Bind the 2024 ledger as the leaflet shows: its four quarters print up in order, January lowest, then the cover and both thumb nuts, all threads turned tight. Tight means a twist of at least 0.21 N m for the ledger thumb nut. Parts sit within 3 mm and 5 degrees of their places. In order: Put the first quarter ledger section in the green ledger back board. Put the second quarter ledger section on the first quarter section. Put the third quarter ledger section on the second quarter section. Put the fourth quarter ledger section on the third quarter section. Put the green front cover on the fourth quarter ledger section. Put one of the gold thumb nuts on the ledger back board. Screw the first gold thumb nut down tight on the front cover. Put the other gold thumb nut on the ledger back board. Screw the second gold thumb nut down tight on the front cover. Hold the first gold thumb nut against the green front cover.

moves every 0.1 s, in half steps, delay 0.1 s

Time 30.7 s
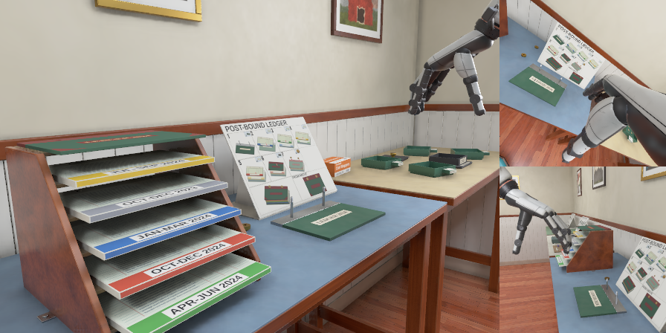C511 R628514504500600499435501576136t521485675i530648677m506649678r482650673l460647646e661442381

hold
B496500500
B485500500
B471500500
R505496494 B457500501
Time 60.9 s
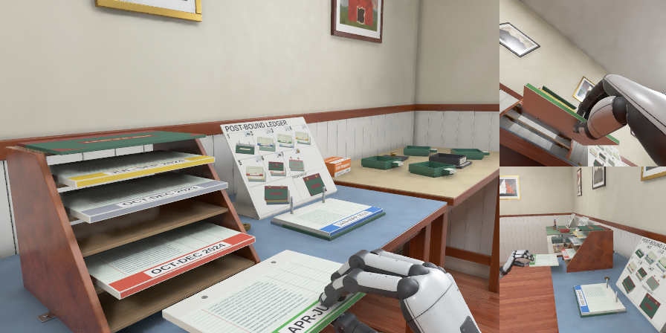C511 R529566371427510568492400506004t519539679i529564669m507564665r484568665l461581655e613495337

R544446587500502502500
R544446589
R544446589500502502500
R544448589
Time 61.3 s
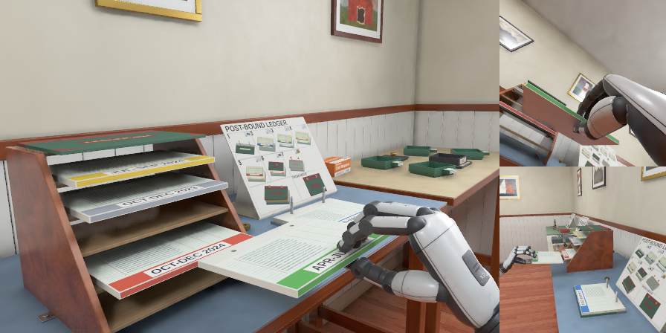C511 R538556390427512567491401508004t519539679i529564669m507564665r484568665l461581655e619482350

R546450589
R546454591502502502500
R545460593500502500500
R545468595
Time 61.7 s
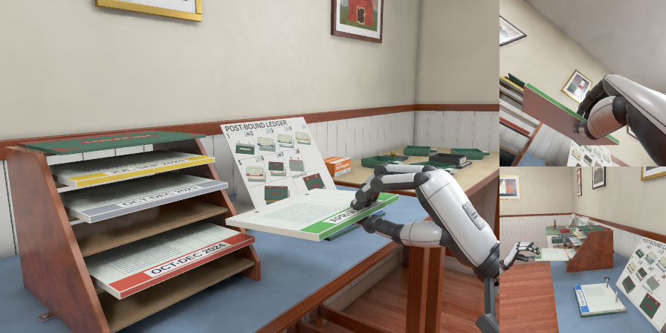C511 R548546409427513567490401508004t518539679i529564669m507564665r484568665l461581655e627471364

R545474597502502502500
R545484599
R545492601504504504500
R543502600
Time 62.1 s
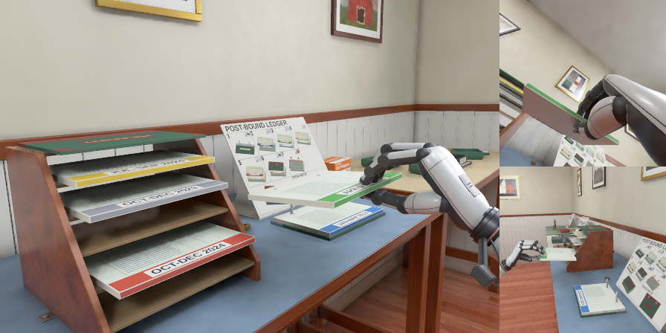C511 R557542430427513568490401509004t519539679i529564669m507564665r484568665l461581655e635466378

R541510600504502504500
R541518598506502505500
R539524596506504505500
R537528596504504504500
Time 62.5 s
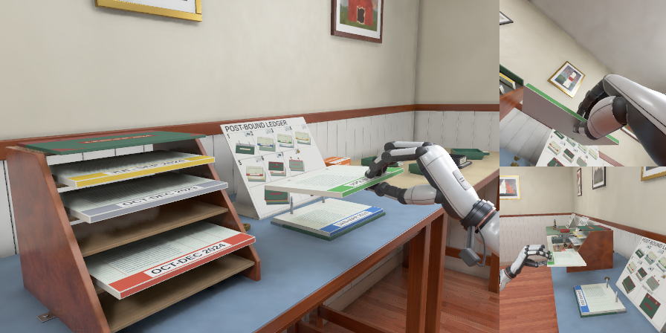C511 R566544452428510569491401506004t518539679i529564669m507564665r484568665l461581655e639471395

R537530598504502504500
R537530596504502504500
R535532594504504504500
R529530593504504502500
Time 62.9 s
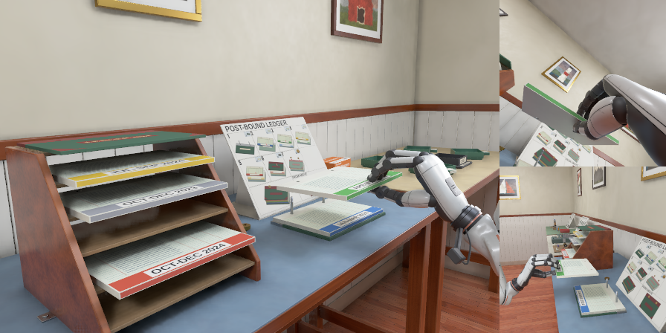C511 R574551473429507570494400503004t519539679i529564669m507564665r484568665l461581655e643480411

R520528590504502502500
R502526583504502502500
R483522569
R473514550
